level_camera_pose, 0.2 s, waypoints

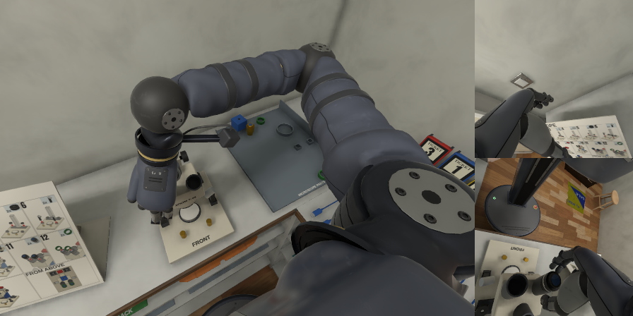R -146 391 230, -25 86 45, -10 44 -89, 48, tips 15 15 124, 24 78 125, 6 79 126, -10 41 62, -21 38 57. L -475 201 176, 0 100 0, 65 0 -76, 96, tips 15 12 123, 21 -106 124, 4 -106 125, -13 -107 122, -28 -104 102. Base. Head -40 50. Camera 644, 0 77 64, 100 0 0
R463598307475586545490544411048t500500500i500500500m500500500r500500500l500500500 L381550294500600500565500424096t500500500i500500500m500500500r500500500l500500500 B500500500 E500500

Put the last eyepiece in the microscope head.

R466593305475586545490544411049t500499500r500500501l500501501 E500499
